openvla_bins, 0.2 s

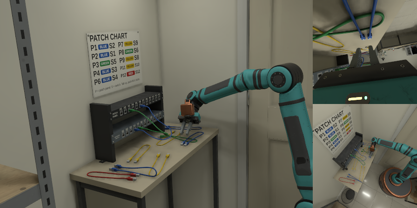R 149 151 1677, -32 79 -52, 89 6 -46, 23. Camera 599, -6 -97 -23

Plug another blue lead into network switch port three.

128 132 130 132 129 126 53
